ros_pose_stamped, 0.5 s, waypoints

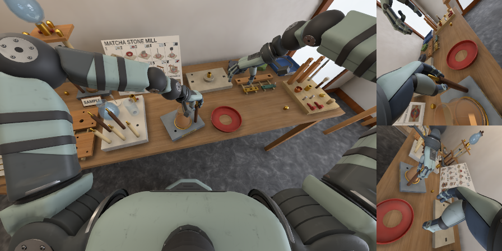R 543 -214 262, 1 0 -100, 33 94 0, 64, tips 12 1 105, 20 78 105, 5 78 106, -8 34 55. L 484 -34 154, 3 -5 -100, -63 78 -5, 14, tips 11 -32 104, 18 -60 106, 4 -57 106, -9 -34 56. Base. Head 0 60. Camera 121 -1 624, 49 0 -87, 0 -100 0
right_pose: {position: {x: 0.5426, y: -0.2144, z: 0.2617}, orientation: {x: 0.167, y: 0.986, z: 0.001, w: 0.004}}
right_gripper: {position: 0.0640}
right_thumb: {thumb_x: 0.0124, thumb_y: 0.0012, thumb_z: 0.1047}
right_index: {index_x: 0.0202, index_y: 0.0778, index_z: 0.1054}
right_middle: {middle_x: 0.0053, middle_y: 0.0778, middle_z: 0.1056}
right_ring: {ring_x: -0.0084, ring_y: 0.0341, ring_z: 0.0554}
left_pose: {position: {x: 0.4838, y: -0.0338, z: 0.1543}, orientation: {x: -0.332, y: 0.943, z: -0.026, w: 0.005}}
left_gripper: {position: 0.0138}
left_thumb: {thumb_x: 0.0113, thumb_y: -0.0317, thumb_z: 0.1045}
left_index: {index_x: 0.0182, index_y: -0.0597, index_z: 0.1063}
left_middle: {middle_x: 0.0036, middle_y: -0.0566, middle_z: 0.1059}
left_ring: {ring_x: -0.0086, ring_y: -0.0340, ring_z: 0.0558}
base: {forward: 0.0000, left: 0.0000, turn_left: 0.000}
head: {pan: 0.001, tilt: 1.050}

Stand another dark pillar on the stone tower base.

right_pose: {position: {x: 0.5427, y: -0.2145, z: 0.2617}, orientation: {x: 0.168, y: 0.986, z: 0.001, w: 0.004}}
right_gripper: {position: 0.0641}
right_thumb: {thumb_x: 0.0123, thumb_y: 0.0014, thumb_z: 0.1047}
right_index: {index_x: 0.0202, index_y: 0.0780, index_z: 0.1054}
right_middle: {middle_x: 0.0053, middle_y: 0.0781, middle_z: 0.1056}
right_ring: {ring_x: -0.0084, ring_y: 0.0340, ring_z: 0.0555}
left_pose: {position: {x: 0.4833, y: -0.0335, z: 0.1811}, orientation: {x: -0.332, y: 0.943, z: -0.026, w: 0.005}}
left_gripper: {position: 0.0389}
left_thumb: {thumb_x: 0.0122, thumb_y: -0.0145, thumb_z: 0.1043}
left_index: {index_x: 0.0191, index_y: -0.0695, index_z: 0.1054}
left_middle: {middle_x: 0.0045, middle_y: -0.0688, middle_z: 0.1050}
left_ring: {ring_x: -0.0081, ring_y: -0.0340, ring_z: 0.0556}
base: {forward: 0.0000, left: 0.0003, turn_left: 0.000}
head: {pan: 0.003, tilt: 1.048}
